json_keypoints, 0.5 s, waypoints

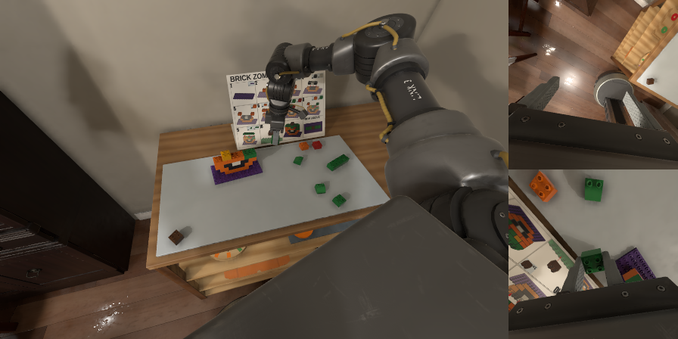R 583 -405 103, 1 0 -100, -79 61 -1, 31. L 495 405 375, 0 0 -100, 0 -100 0, 110. Base. Head -30 50. Camera 117 -38 614, 56 -32 -77, -50 -87 0
{"right": {"points": [582.2, -404.6, 223.3, 602.9, -420.3, 103.5, 562.9, -389.2, 103.2]}, "left": {"points": [494.6, 404.9, 494.9, 494.6, 339.9, 374.9, 494.5, 469.9, 374.9]}, "base": [0.0, 0.0, 0.000], "head": [-0.524, 0.873]}

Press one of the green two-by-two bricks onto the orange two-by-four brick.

{"right": {"points": [588.8, -275.4, 266.9, 598.3, -278.9, 146.9, 579.5, -272.1, 146.9]}, "left": {"points": [494.9, 405.0, 495.3, 494.9, 340.0, 375.3, 494.8, 470.0, 375.3]}}
